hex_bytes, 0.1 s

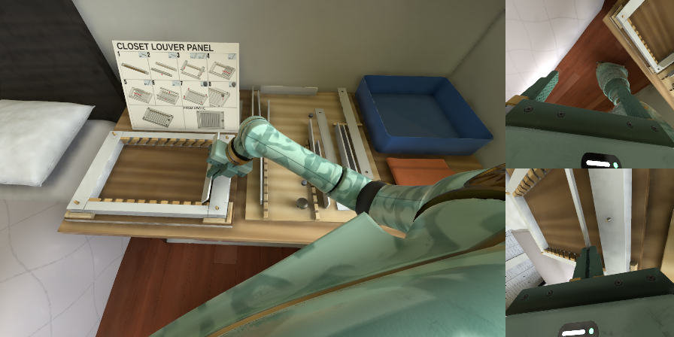R -116 518 330, -61 79 4, 79 61 -3, 4. L -523 146 33, 0 100 0, 88 0 47, 110. Base. Head -28 56. Camera 1394, 0 83 56, 100 0 0

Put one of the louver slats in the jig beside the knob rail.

80382D81781E7FE803FFD800800800800800800000800800800800800
